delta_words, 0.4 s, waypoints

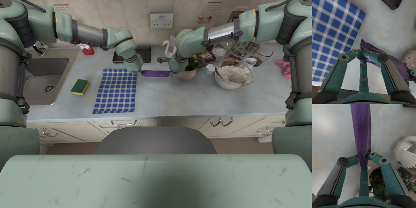R 98 475 479, -7 94 34, 51 -26 82, 1, tips 0 -9 148, 9 5 148, -5 3 148. L -100 475 480, 7 94 34, 49 -33 81, 2, tips 0 6 147, 8 -6 148, -9 -7 148. Base. Head 0 60. Camera 1485, 0 87 50, 100 0 0

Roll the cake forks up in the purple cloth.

R left 1 open 24t500523486i473485479m528484477 L left 1 open 20t500478486i475517479m526517479 B500503500
